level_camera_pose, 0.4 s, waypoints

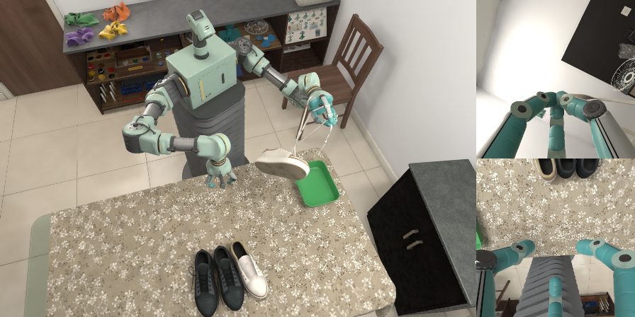R -88 1086 567, -1 100 0, -95 -1 32, 60, tips 0 -38 147, 33 19 147, -33 19 147. L 305 829 654, 15 -21 -97, -78 57 -25, 0, tips 0 7 149, 4 -2 148, -6 -1 148. Base. Camera 1564, -1 85 52, 100 1 0
R478772392499600500405499532060t500500500i500500500m500500500 L576707413515479403422557475000t500500500i500500500m500500500 B500500500

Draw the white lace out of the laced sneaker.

R478771392499600500405499532060 L577707414515480403421557476041t500470480i468518471m533517470
